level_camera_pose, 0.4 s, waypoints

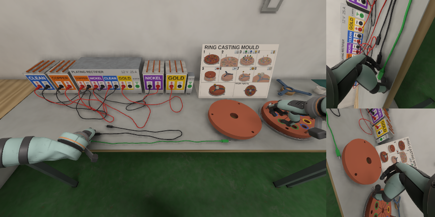R 413 347 286, 28 96 11, -37 0 93, 9, tips 14 24 91, 15 55 91, 6 37 62. L -338 507 287, -46 88 7, -11 2 -99, 13, tips 14 -22 91, 14 -58 92, 6 -37 62. Base. Head 0 34. Camera 508, 0 72 70, 100 0 0
R603587321528596511463500593009t500500500i500500500m500500500 L415627322454588507489502401013t500500500i500500500m500500500 B500500500 E500500

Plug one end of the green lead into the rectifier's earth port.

R603587322528595511463500593009 L416628321454588506489500401006t501497500i500508500
